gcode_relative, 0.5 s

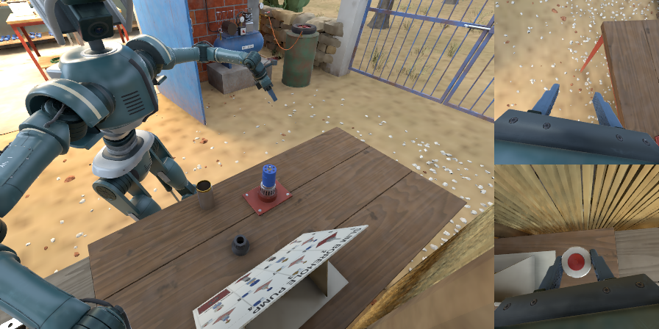R 462 -679 161, 37 -29 -88, -62 -79 0, 49. L 533 441 196, 47 20 -86, 40 -91 1, 64. Base. Camera 603 -638 725, -13 71 -69, 98 18 -1

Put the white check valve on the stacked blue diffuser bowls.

T1 G91 G1 X-2.6 Y43.7 Z93.7 A-0.1 B0.0 C10.8 S39.3
